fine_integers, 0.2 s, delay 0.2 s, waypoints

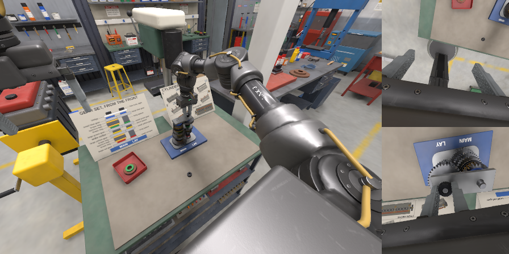R 650 -395 237, 0 0 -100, -7 100 0, 24. L 454 56 555, 0 0 -100, 0 -100 0, 110. Base. Head -35 43. Camera 118 -48 725, 60 -42 -68, -57 -82 0
65042,-39526,23672,-1059,31385,-39,2385,45393,5609,55496,-31414,-6,-2,11000,0,0,0,-6101,7494

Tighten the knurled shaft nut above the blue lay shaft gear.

65066,-39539,23660,11132,29380,-41,3385,45424,5535,55471,-31418,-5,-5,11000,69,-2,2,-6098,7493
